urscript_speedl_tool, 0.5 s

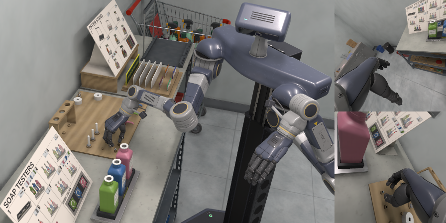R -150 1218 1496, 1 100 0, -84 0 -54, 23, tips 15 28 124, 24 66 126, 6 66 125, -9 40 65, -21 39 59. L 352 906 1008, 0 100 0, 80 0 60, 96, tips 15 12 123, 21 -106 124, 4 -106 125, -13 -107 122, -28 -104 102. Base. Camera 1286, 4 57 82, 100 -6 0

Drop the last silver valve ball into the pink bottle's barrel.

speedl(in_tool([-0.001, -0.001, 0.052, -0.01, -0.02, 0.02]), a=5) # right
rq_move(218) # right
set_thumb([0.000, 0.007, 0.000]) # right
set_index([-0.002, -0.014, -0.002]) # right
set_middle([0.000, -0.007, 0.000]) # right
set_ring([0.000, 0.000, 0.000]) # right
set_little([0.000, 0.000, 0.000]) # right
speedl(in_tool([0.000, 0.000, 0.000, 0.00, 0.00, 0.00]), a=5) # left
rq_move(0) # left
set_thumb([0.000, 0.000, 0.000]) # left
set_index([0.000, 0.000, 0.000]) # left
set_middle([0.000, 0.000, 0.000]) # left
set_ring([0.000, 0.000, 0.000]) # left
set_little([0.000, 0.000, 0.000]) # left
set_base([0.000, 0.000, 0.000])
